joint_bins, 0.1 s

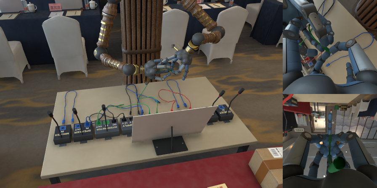R joints 79 21 -101 107 98 -66 -121, 523 67 203, -1 99 -12, -73 7 68, 41, tips 0 -30 179, 30 0 179, 0 30 179, -31 0 179. L joints 69 52 -97 123 75 -77 52, 522 94 180, 0 -57 -82, -100 0 0, 4, tips 0 12 161, 116 0 177, 1 -12 161, -116 0 177. Torso joints 384. Base. Camera 1771 -371 965, -79 16 -60, 19 98 0

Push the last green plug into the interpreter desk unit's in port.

127 127 128 127 128 128 127 47 128 128 128 128 128 128 128 128 128 127 128 128 128 128 128 128 128 128 128 0 128 128 128 128 128 128 128 128 128 128 128 128 128 128 128 128
